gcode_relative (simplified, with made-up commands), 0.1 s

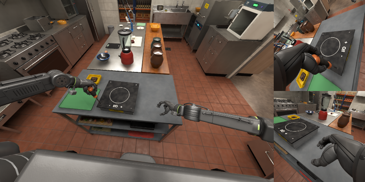R 416 -117 173, -10 51 -85, 98 21 1, 44, tips 13 11 105, 20 68 105, 6 68 105, -8 34 55, -18 33 50. L 462 332 253, -2 2 -100, -81 59 2, 25, tips 13 -19 104, 20 -56 105, 5 -57 105, -9 -36 47, -18 -35 43. Base. Head 6 52. Camera 127 7 723, 62 6 -78, 10 -99 0

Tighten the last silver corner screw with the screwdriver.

T2 G91 G1 X0.5 Y-0.4 Z0.1 A-0.4 B-0.3 C-9.7 S9.5
